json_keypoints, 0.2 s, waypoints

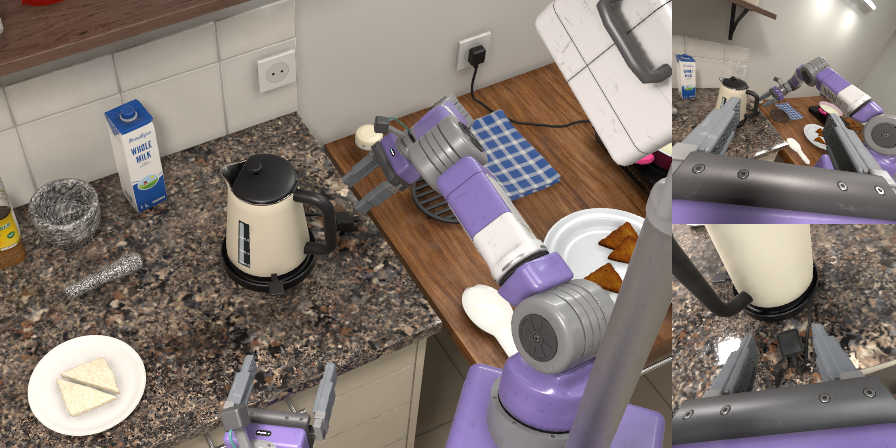R 445 -542 101, 63 47 -62, 60 -80 -1, 62. L 347 66 441, 10 -99 -8, -98 -11 14, 94. Camera 76 704 1544, 20 -61 -76, -95 -31 0
{"right": {"points": [369.7, -598.2, 175.1, 420.8, -508.7, 101.3, 469.6, -574.5, 100.7]}, "left": {"points": [334.1, 184.9, 450.5, 290.6, 59.3, 449.6, 402.7, 72.4, 433.3]}}

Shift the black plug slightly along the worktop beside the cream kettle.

{"right": {"points": [375.8, -594.0, 158.4, 427.7, -505.3, 84.1, 476.3, -571.2, 84.4]}, "left": {"points": [334.0, 185.4, 450.5, 290.5, 59.8, 449.7, 402.6, 72.8, 433.4]}}
